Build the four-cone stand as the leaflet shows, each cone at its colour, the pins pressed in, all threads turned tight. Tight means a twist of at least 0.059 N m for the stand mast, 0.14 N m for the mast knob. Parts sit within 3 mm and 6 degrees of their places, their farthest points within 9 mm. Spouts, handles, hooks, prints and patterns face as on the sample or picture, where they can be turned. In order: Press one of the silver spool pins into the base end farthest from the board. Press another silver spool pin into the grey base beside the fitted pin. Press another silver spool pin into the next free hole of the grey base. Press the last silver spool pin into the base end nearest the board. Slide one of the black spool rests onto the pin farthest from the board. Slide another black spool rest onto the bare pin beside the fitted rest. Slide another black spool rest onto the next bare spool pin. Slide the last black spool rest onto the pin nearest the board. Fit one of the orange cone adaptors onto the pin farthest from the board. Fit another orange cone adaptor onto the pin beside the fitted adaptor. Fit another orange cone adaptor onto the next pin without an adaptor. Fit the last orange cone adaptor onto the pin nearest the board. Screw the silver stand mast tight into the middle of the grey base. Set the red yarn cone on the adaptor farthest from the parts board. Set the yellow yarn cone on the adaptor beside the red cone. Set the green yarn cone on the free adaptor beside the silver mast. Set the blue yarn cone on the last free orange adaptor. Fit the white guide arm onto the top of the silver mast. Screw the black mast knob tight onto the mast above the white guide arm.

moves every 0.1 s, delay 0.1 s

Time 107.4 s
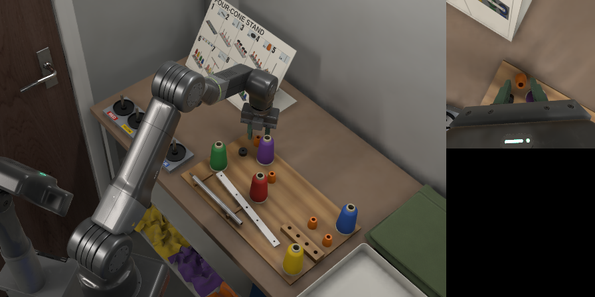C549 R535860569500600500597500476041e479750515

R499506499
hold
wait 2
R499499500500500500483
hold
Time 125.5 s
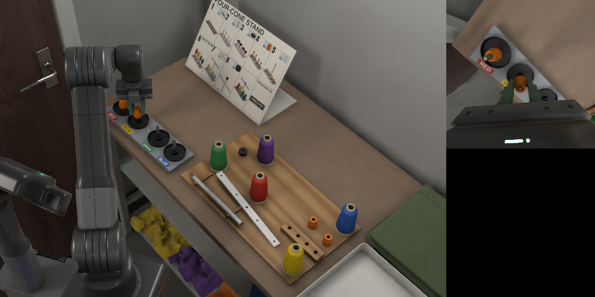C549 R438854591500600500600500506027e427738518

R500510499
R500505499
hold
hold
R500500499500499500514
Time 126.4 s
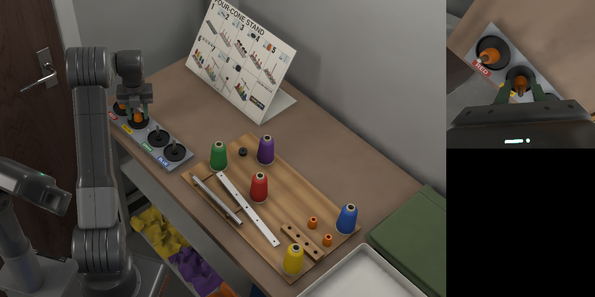C549 R438857590500600500600500507041e426740520

hold
R501490499
R501479499
R501466498500501500500
R503458496500503500500
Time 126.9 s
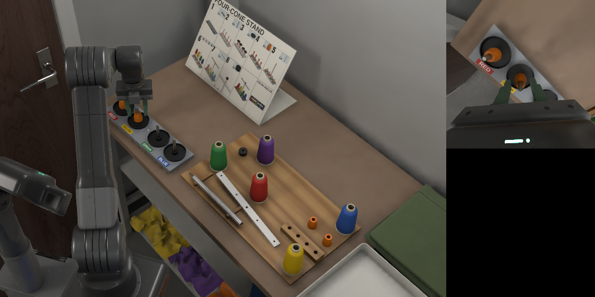C549 R438849590500600500600500506041e427736516

R514458489500506500500
R527465480500509500500
R536477472500511500500
R541486468500511500500
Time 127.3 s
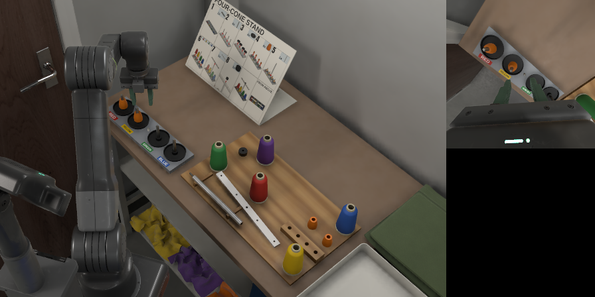C549 R448835583500600500600500494041e432728505

R543492467500510500500
R543495467500510500500
R542498467500511499500
R542499467499511499500
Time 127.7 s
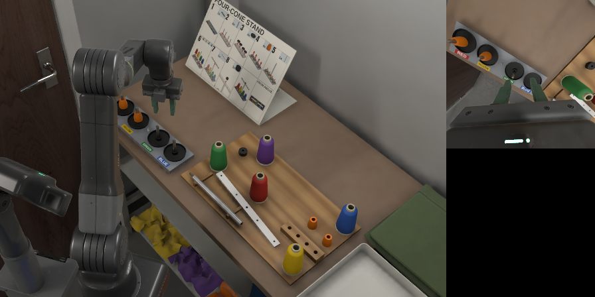C549 R467832569500600501598500478041e439723496

R543499467499510500500
R543500467500510500500
R543500467500511499500
R542499466500511499500
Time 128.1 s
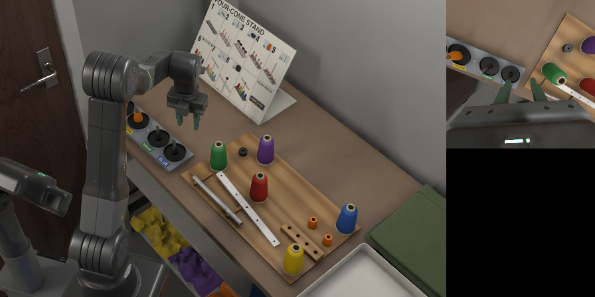C549 R485832555500600500593500463041e446720490

R542499467500510500500
R542499467500510500500
R543499467500511499500
R542499467500511499500
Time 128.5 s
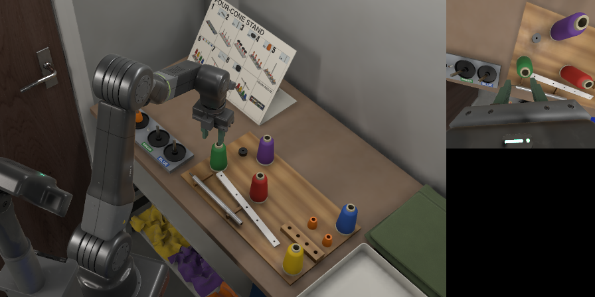C549 R504832541500600501586500449041e454719485

R542499467499510500500
R542499467499510500500
R542500467500510499500
R542500467500511499500
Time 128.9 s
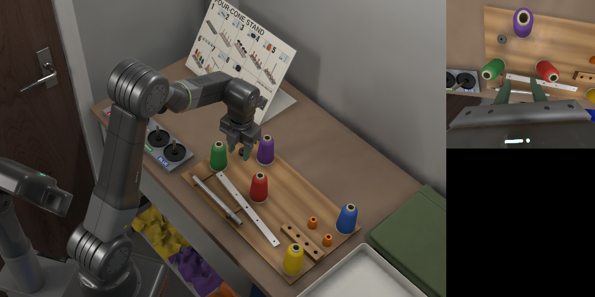C549 R522832527500600500577500436041e462720481

R542499467500511500500
R542499468500510500500
R542500467499510499500
R542500467499511499500
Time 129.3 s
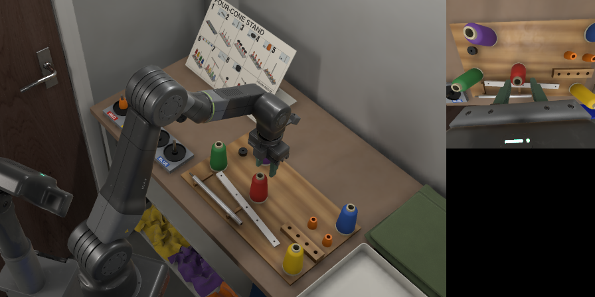C549 R541832513500600500566500425041e472723478

R541502467500511499500
R541505468500510500500
R540509469500510500500
R538515470500511499500
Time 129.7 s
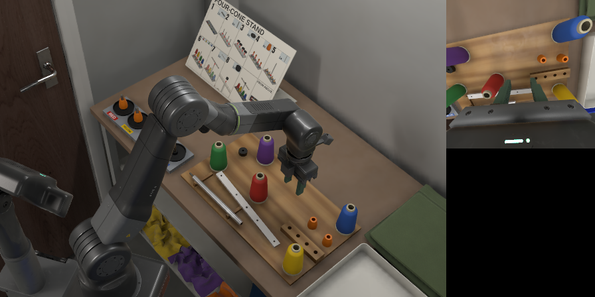C549 R559835500499600500553501415041e484728475

R532524474500510499500
R524531481499508499500
R513529489499505499500
R504521496
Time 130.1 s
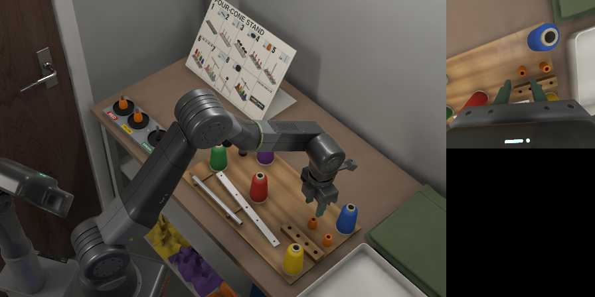C549 R571847491500600500543500410041e496736474

R499511499
hold
hold
hold
hold
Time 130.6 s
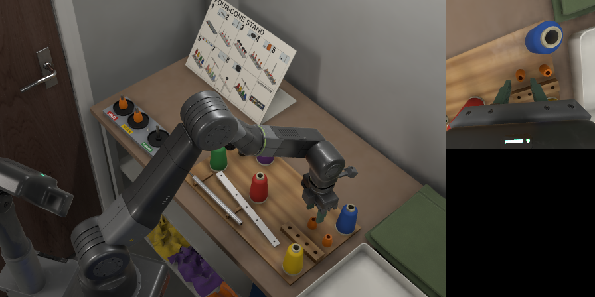C549 R571850491500600500543500410041e497737475

hold
R498499500
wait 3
R499507499
R499515499
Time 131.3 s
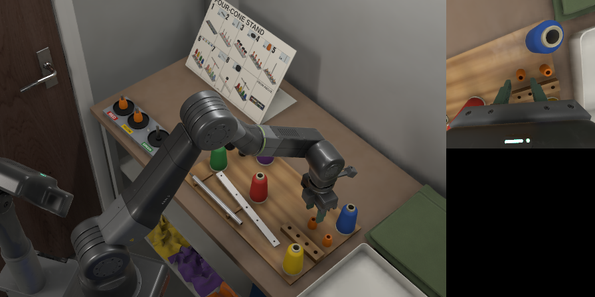C549 R570850491500600500543500410041e497737475

R499522499
R499523500
R499519500
R499512500
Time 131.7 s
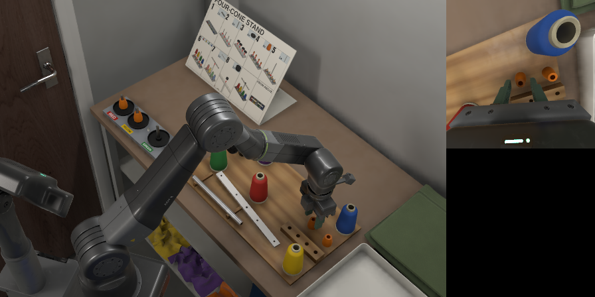C549 R570859491500600500543500410041e501741477

R499505499
R499501499
hold
hold
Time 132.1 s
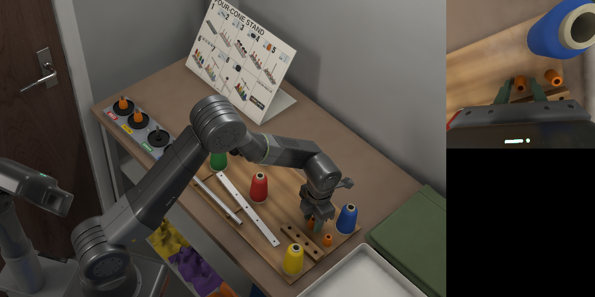C549 R570862491500600500543500410041e502742477

R499499500501500500483
hold
hold
hold
hold
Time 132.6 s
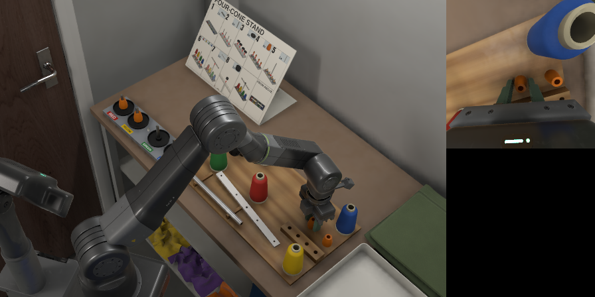C549 R570862491500600500543500410027e502742477

hold
R499499499500500500495
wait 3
R499490500
R498478500
R497463501500497500500
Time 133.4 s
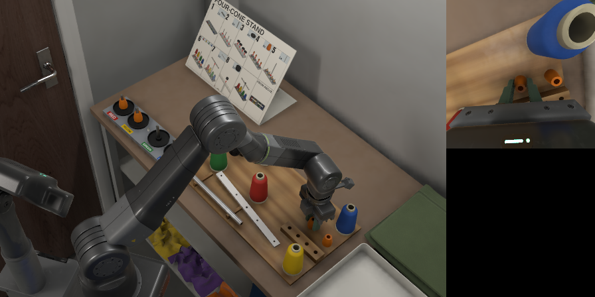C549 R570859491500600500543500410027e500740476

R493454503500493500500
R484452510500490500500
R473457517499489500500
R464466524499489500500
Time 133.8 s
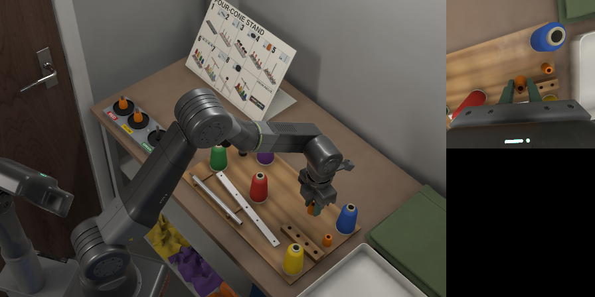C549 R566841494500600500552500415027e488730474

R459475528500489501500
R456484530500489501500
R454491531500489500500
R453495532501489500500
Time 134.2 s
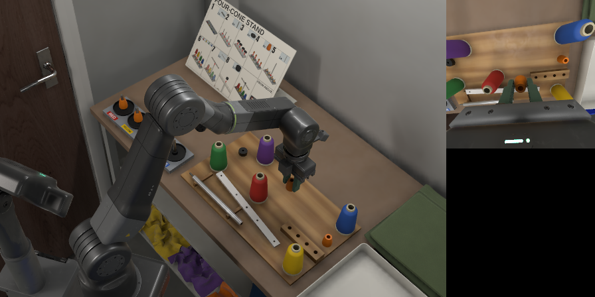C549 R548832506500600499566499425027e474723476

R453496532501489501500
R453497532500489501500
R453497532500488500500
R453497532500488500500
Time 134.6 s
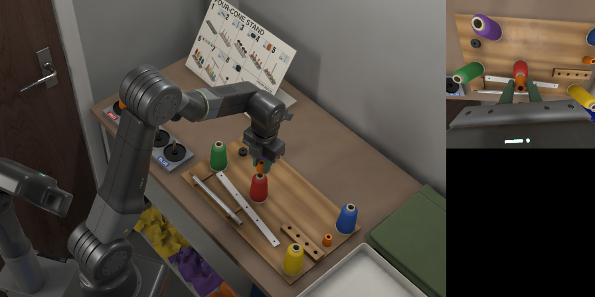C549 R528830520500600499577500437027e463719478

R453497532501489501500
R453498531501489501500
R454497531500489500500
R453497532500489500500
